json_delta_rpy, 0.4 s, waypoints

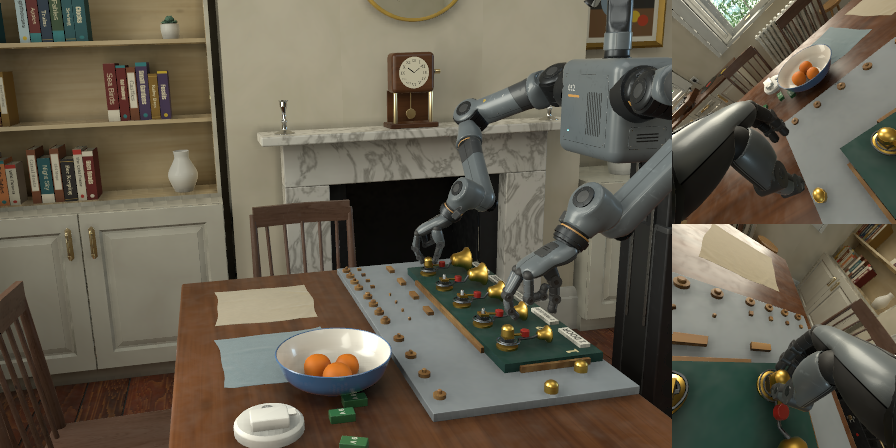R 482 -183 85, -1 1 -100, 84 -53 -1, 18, tips 17 29 123, 25 63 124, 6 63 124, -14 43 56. L 474 476 182, 0 0 -100, -100 -3 0, 63, tips 17 -7 124, 27 -86 125, 6 -87 125, -13 -40 67. Base. Camera 1011 1602 654, -14 -96 -24, -99 15 -3

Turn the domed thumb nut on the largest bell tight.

{"right": {"position": {"x": 0.0, "y": 1.4, "z": -0.3}, "rotation": {"roll": -0.8, "pitch": -0.3, "yaw": -30.7}, "grip": 0.03, "thumb": {"thumb_x": 4.2, "thumb_y": 24.1, "thumb_z": -9.0}, "index": {"index_x": -1.0, "index_y": -13.1, "index_z": -3.9}, "middle": {"middle_x": 0.0, "middle_y": -11.5, "middle_z": -4.9}, "ring": {"ring_x": 0.1, "ring_y": 0.1, "ring_z": 0.0}}, "left": {"position": {"x": 0.1, "y": 0.0, "z": 0.1}, "grip": 0.66, "thumb": {"thumb_x": 0.1, "thumb_y": 0.1, "thumb_z": 0.0}, "index": {"index_x": 0.1, "index_y": 0.2, "index_z": 0.0}, "middle": {"middle_x": 0.0, "middle_y": -0.7, "middle_z": 0.0}, "ring": {"ring_x": -0.2, "ring_y": 0.1, "ring_z": -0.6}}}
